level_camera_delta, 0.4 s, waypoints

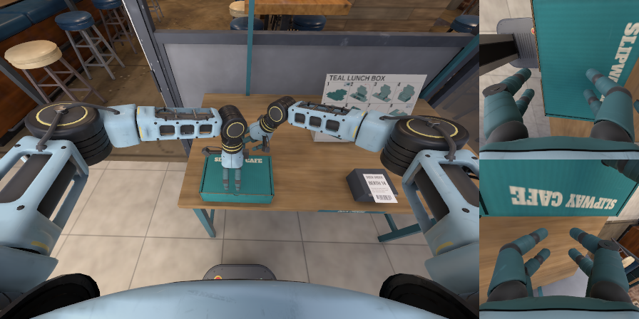R 38 529 456, -40 90 19, -92 -37 -15, 31, tips 19 -24 131, 19 23 132, -19 23 131, -19 -23 131. L -22 522 305, 0 99 -12, 4 12 99, 80, tips 19 47 131, 19 -49 131, -19 -49 131, -19 49 131. Base. Head 0 54. Camera 1432, 0 81 58, 100 0 0

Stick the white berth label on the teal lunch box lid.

R557479466558457489501t500500500i500500500m500500501r500500500 L500495500500500500466t500482500i500519500m500517500r500483500 B501500500
